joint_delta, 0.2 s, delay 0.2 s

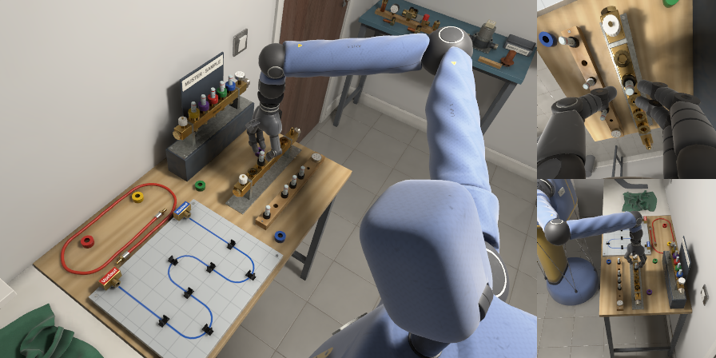R joints 116 51 -121 104 -76 12 146, 751 -397 170, 0 0 -100, 99 -10 0, 32, tips 0 -28 177, 15 27 178, -15 27 178. Torso joints 734. Camera 85 302 1118, 45 -49 -75, -67 -74 9

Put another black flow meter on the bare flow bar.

R535524473530497507191501t500500500i500501500m500500500 T501
